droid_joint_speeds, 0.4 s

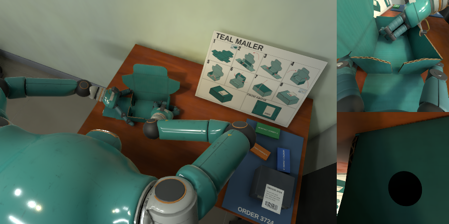R joints 75 41 -93 118 2 -85 17, 483 -70 763, 79 4 -61, -6 100 -1, 6, tips 0 -13 130, 12 9 126, -12 10 131. L joints 50 61 -65 105 134 -21 5, 423 57 775, 16 -90 -42, -98 -18 1, 126, tips 0 85 140, 12 -83 142, -12 -83 141. Torso joints 442. Base. Camera 22 -250 1644, 43 17 -89, 34 -94 -1

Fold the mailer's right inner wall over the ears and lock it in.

[0.20, 0.10, 0.15, 0.02, 0.75, 0.20, -0.21, 1.00, 0.000, 0.000, 0.000, 0.000, 0.000, 0.000, 0.000, 0.000, 0.000, 0.00, -0.01, 0.03, -0.05, 0.02, -0.09, -0.04, 0.00, 0.000, 0.000, 0.000, 0.000, 0.000, 0.000, 0.000, 0.000, 0.000, -0.001, 0.000, 0.000, 0.000]
